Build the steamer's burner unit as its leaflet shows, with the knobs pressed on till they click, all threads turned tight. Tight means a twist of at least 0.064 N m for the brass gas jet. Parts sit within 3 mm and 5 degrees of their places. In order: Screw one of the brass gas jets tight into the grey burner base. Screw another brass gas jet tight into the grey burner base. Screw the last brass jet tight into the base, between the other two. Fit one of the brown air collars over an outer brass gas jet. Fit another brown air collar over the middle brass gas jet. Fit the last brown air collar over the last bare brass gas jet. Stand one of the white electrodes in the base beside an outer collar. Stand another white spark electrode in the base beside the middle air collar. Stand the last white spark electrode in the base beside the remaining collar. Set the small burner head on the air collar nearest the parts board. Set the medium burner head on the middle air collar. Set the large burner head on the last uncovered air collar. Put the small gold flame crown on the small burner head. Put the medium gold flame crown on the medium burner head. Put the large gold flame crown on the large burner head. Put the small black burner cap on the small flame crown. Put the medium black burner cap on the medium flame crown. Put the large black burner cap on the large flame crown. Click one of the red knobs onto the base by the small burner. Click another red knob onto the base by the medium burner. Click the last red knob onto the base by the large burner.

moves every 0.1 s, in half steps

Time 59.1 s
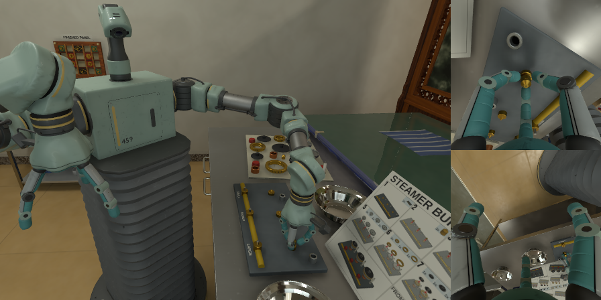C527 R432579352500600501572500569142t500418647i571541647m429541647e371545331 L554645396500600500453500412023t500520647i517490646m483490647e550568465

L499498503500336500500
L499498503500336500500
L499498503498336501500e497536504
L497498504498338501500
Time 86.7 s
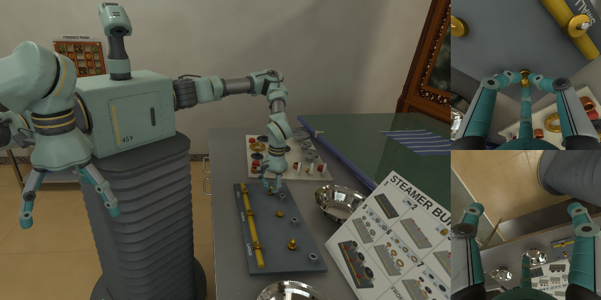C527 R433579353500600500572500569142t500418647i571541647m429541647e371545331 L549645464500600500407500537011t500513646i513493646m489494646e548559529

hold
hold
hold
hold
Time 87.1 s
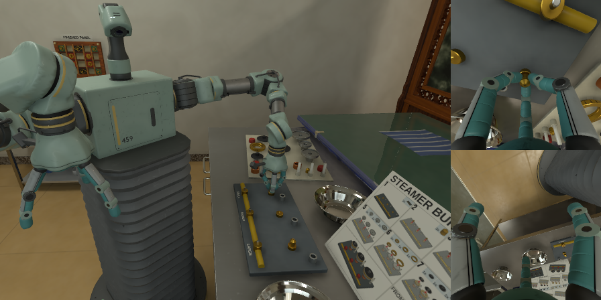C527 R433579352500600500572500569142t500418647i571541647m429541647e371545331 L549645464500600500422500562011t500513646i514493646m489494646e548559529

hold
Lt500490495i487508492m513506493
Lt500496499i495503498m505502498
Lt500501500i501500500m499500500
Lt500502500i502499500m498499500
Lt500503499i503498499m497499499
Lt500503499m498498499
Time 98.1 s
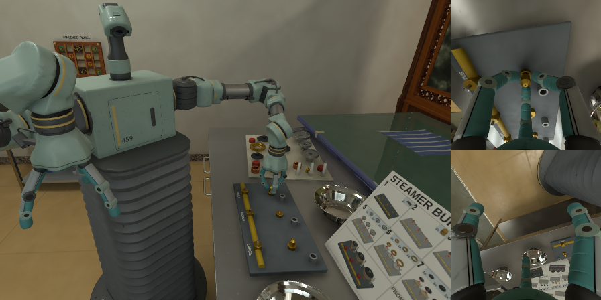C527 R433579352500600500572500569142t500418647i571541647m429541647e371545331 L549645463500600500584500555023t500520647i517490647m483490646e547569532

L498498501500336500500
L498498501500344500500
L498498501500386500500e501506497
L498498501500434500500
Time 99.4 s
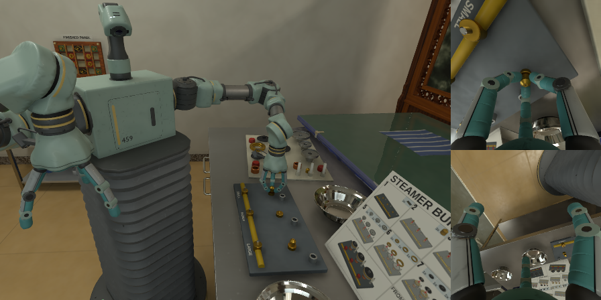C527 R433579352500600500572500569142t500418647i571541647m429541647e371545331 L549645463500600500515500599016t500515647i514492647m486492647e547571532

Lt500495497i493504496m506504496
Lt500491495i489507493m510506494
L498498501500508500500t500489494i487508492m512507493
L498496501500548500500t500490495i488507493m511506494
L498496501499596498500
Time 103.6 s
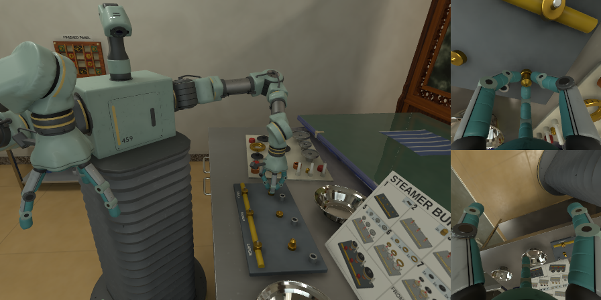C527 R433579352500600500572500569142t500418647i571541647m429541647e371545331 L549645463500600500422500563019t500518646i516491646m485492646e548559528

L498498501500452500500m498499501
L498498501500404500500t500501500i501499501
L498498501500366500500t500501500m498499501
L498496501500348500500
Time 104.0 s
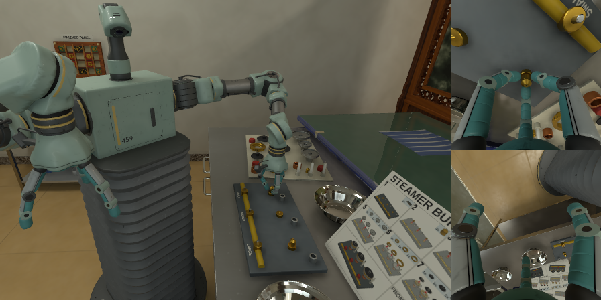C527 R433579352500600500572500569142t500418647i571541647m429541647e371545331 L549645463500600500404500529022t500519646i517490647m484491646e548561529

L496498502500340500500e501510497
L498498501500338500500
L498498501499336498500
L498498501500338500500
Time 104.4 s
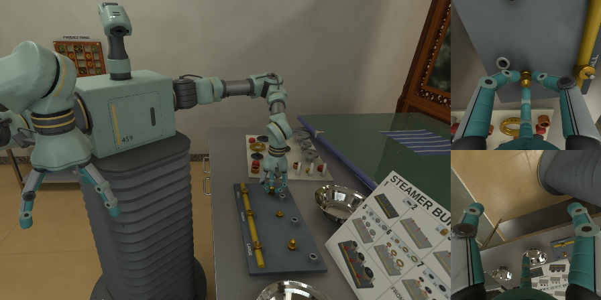C527 R433579352500600500572500569142t500418647i571541647m429541647e371545331 L549645463500600500415500447023t500520646i517490647m483490647e548563529

L498496501500338500500
L498496501500338500500
L498496501500336500500e501508502
L498498501499336498500
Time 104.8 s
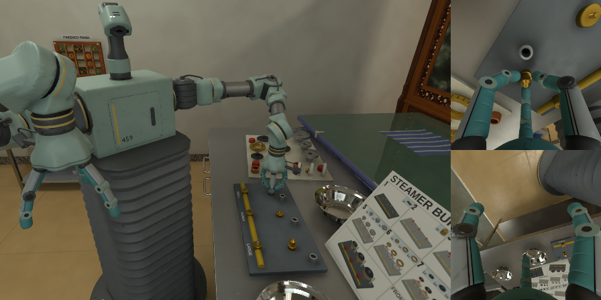C527 R433579352500600500572500569142t500418647i571541647m429541647e370545331 L549645463500600500486500401023t500520646i517490647m483490647e548565530

L498498501499336498500
L498498501500338500500
L496498502500338500500
L498498501500338500500
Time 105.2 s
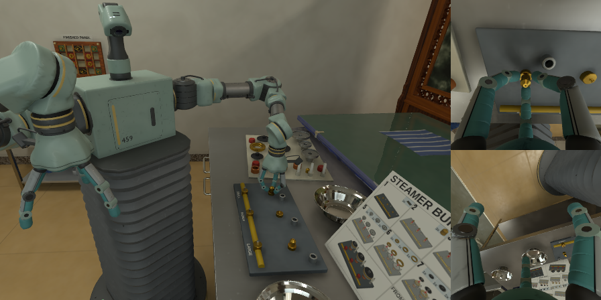C527 R433579352500600500572500569142t500418647i571541647m429541647e371545331 L549645463500600500567500426023t500520646i517490647m483490647e547567531

L498496501500338500500e501508497
L498496501500336500500
L498496501500336500500
L498498501500336500500
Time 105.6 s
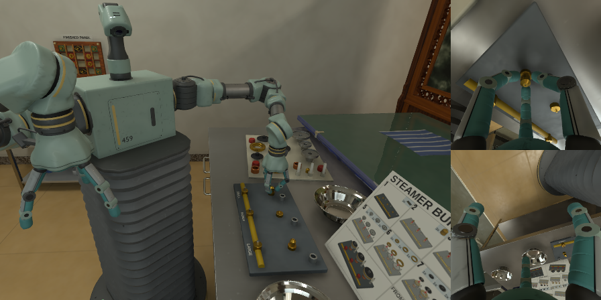C527 R433579352500600500572500569142t500418647i571541647m429541647e371545331 L549645463500600500600500504023t500520646i517490647m483490647e547568531

L498498501500338500500
L498498501500338500500
L498498501499338498500e500508500
L498498501500344500500
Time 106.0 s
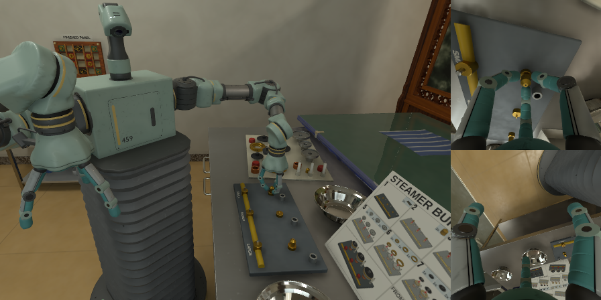C527 R433579352500600500572500569142t500418647i571541647m429541647e371545331 L549645463500600500562500579023t500520646i517490647m483490647e547570532

L498498501500386500500
L498496501500432500500
hold
hold
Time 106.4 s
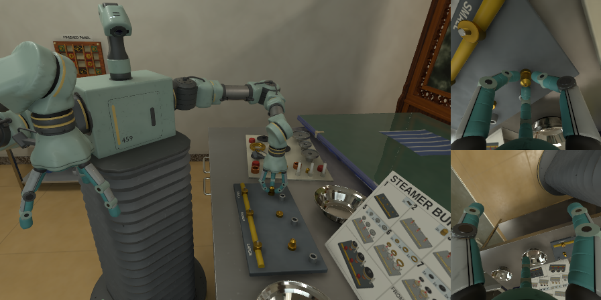C527 R433579352500600500572500569142t500418647i571541647m429541647e371545331 L549645463500600500516500599023t500520646i517490647m483490647e547571532

hold
hold
Lt500496500i496502500m504502500
Lt500495500i495503500
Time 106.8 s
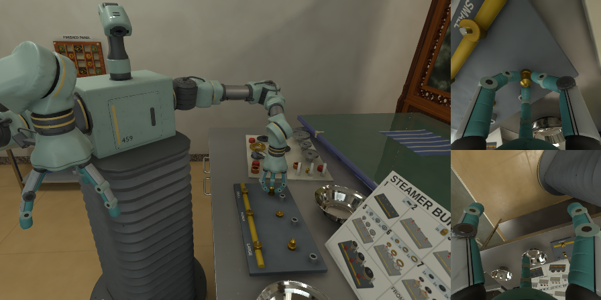C527 R433579352500600500572500569142t500418647i571541647m429541647e371545331 L549645463500600500515500599022t500519646i516491647m483491647e547571532

Li495503500m504502500
Li498501500
Lt500495498i493504496m507504497
Lt500490495i487508492m513507493
L498498501500508500500t500487493i483510489m516509490
L498498501500548500500t500491495i487507492m512507492
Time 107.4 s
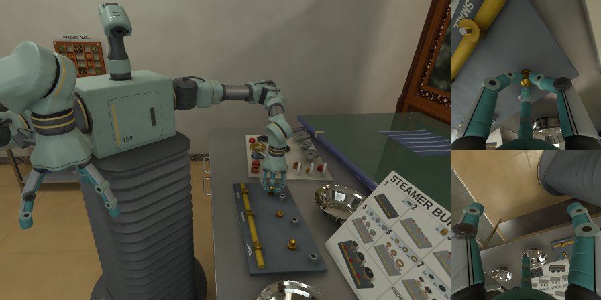C527 R433579352500600500572500569142t500418647i571541647m429541647e371545331 L549645463500600500516500599012t500514646i512493646m488493646e547571532

L498496501500596500500m511507493
L498496501500634500500i488508493
L498496501500652500500e505484496
L498496501500660500500t500490495i487509492m514507492
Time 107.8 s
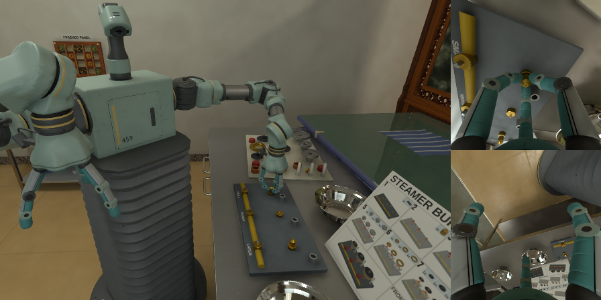C527 R433579352500600500572500569142t500418647i571541647m429541647e371545331 L549645463500600500568500574012t500514646i512493646m488493646e547570532

L498496501500662500500t500488494i485510490m515508491
L498496501499662498500t500487493i483512489m517509489
L498496501499662498500
L500496500499662498500
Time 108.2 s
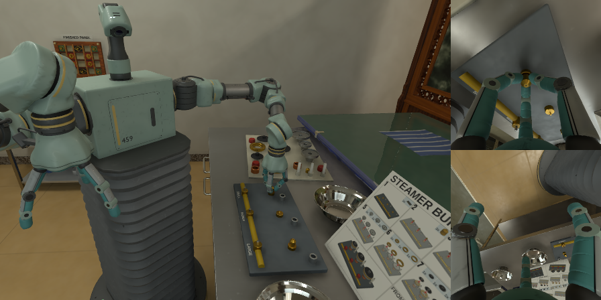C527 R433579352500600500572500569142t500418647i571541647m429541647e371545331 L549646463500600500600500496011t500514645i511493646m488493645e547568531

L500496500500664500500m516510490
L500496500500664500500e505486491
L500496500500664500500
L500496500499664498500
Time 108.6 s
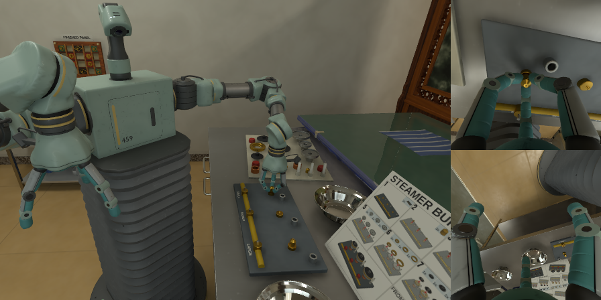C527 R433579353500600500572500569142t500418647i571541647m429541647e371545331 L549646463500600500561500421011t500514645i511493646m488493646e547566531

L500496500499662498500
L498496501499662498500
L497496499500662500500i485512490m517509490e506484490
L497496499500664500500
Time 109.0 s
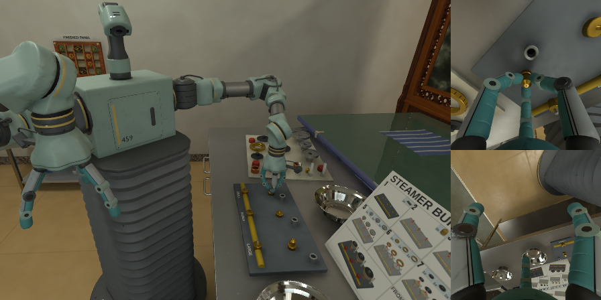C527 R433579352500600500572500569142t500418647i571541647m429541647e371545331 L549646463500600500479500402011t500514645i511493646m488493646e547565531

L497496499500664500500
L497496499500664500500
L497496499499664498500
Re503500501 L497496499500662500500e504482489
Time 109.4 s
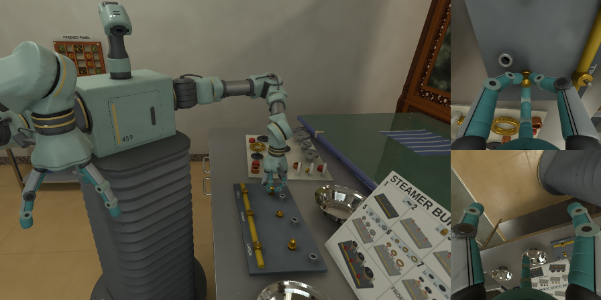C527 R433579353500600500572500569142t500418647i571541647m429541647e370545331 L549646463500600500411500454011t500514645i511493646m488493646e548563530

L498496501500662500500i486513489
L498496501500662500500
L498496501500656500500
L496496500500616500500
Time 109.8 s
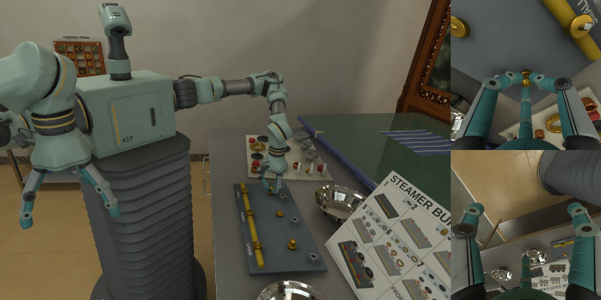C527 R433579352500600500572500569142t500418647i571541647m429541647e370545331 L550646463500600500404500527011t500514646i511494646m488493645e548560529

hold
hold
Lt500491496i491509494m511506494
Lt500489495i489510493m513508493
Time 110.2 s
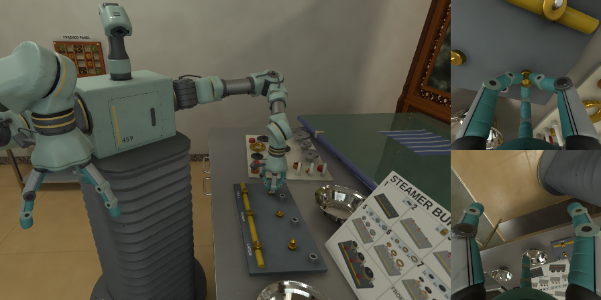C527 R433579352500600500572500569142t500418647i571541647m429541647e370545331 L549646463500600500422500562011t500514646i511494646m488493646e548560528

Lt500488494i487511491m515509491
L498496501t500490495i489509493m512507493
Lt500497499i496503498m504502498
Lt500501500i501500500m500499500
Lt500502500i502499500m498499500
Lt500503500i503499500m498498500
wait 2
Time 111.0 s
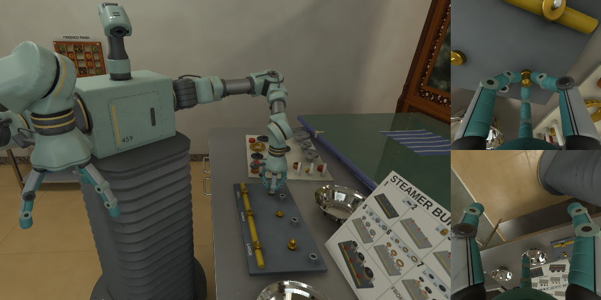C527 R433579352500600500572500569142t500418647i571541647m429541647e370545331 L549645463500600500422500562019t500518646i515492646m485491646e548560528

Li502499500m498499500
L498498501499492498500t500501500
L496498502500452500500i502499500
L496498502500406500500t500501500
L496496502500366500500i501499500m499500500e501508497
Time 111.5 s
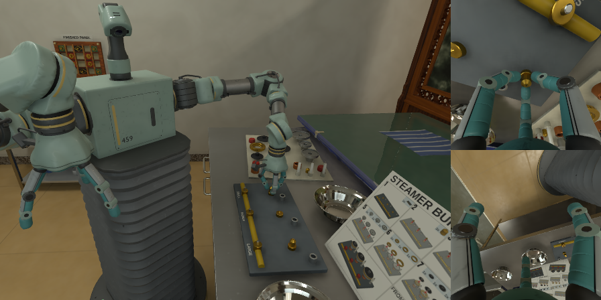C527 R433579352500600500572500569142t500418647i571541647m429541647e370545331 L549646463500600500415500553022t500519646i516491646m484490646e548560529

L498498501500348500500
L498496501500340500500
L499498503500338500500
L499498503500338500500
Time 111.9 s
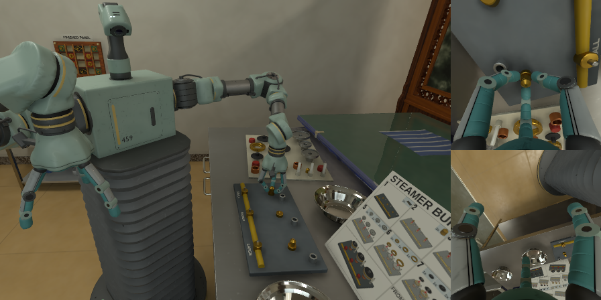C527 R433579352500600500572500569142t500418647i571541647m429541647e370545331 L549645463500600500406500466023t500519646i517490646m483490646e548562529

L498498501500338500500
L498498501500338500500e503508501
L498496501500338500500
L498496501500336500500
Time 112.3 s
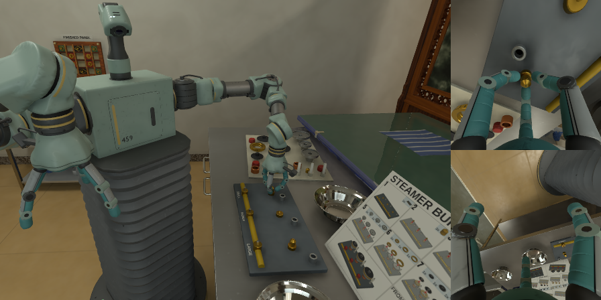C527 R433579352500600500572500569142t500418647i571541647m429541647e370545331 L549646463500600500465500406023t500519646i517490646m483490646e548564530

L498496501500336500500
L498498501500336500500
L498498501500338500500
L498498501500338500500e501508497
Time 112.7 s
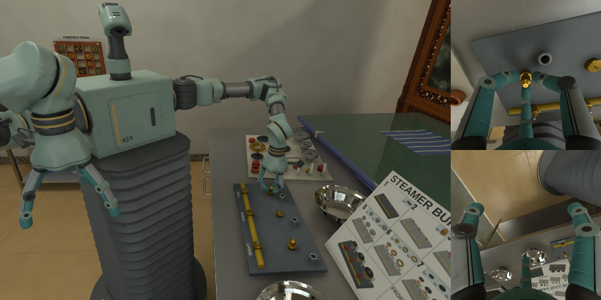C527 R433579352500600500572500569142t500418647i571541647m429541647e370545331 L549645463500600500540500408023t500519646i517490646m483490646e547566531

L498498501500338500500
L498498501500338500500
L498496501500336500500
L496498502500336500500
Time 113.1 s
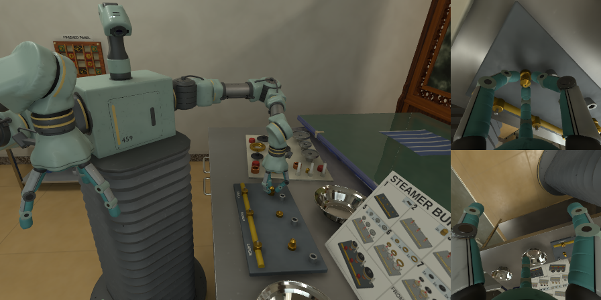C527 R433579352500600500572500569142t500418647i571541647m429541647e370545331 L549646463500600500598500482023t500519646i517490646m483490646e547568531

L498496501500336500500
L498498501500338500500
L498496501500338500500e501508497
L498498501500338500500
